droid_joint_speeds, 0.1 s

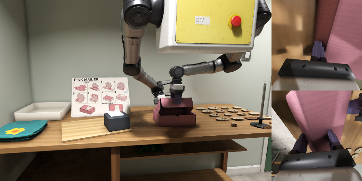R joints 58 26 -96 111 58 -82 -1, 363 -53 150, -3 0 -100, 100 -1 -3, 62. L joints 57 2 -96 46 98 -73 -51, 482 -16 54, -43 -19 -88, -90 5 43, 0. Torso joints 493. Base. Camera -618 324 366, 98 -13 -15, -13 -99 1

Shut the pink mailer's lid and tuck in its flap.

[-0.10, -0.02, -0.21, 0.19, -0.86, -0.07, 0.39, 0.40, 0.00, 0.00, 0.00, 0.00, 0.00, 0.00, 0.00, 1.00, 0.000, 0.000, 0.000, 0.00]
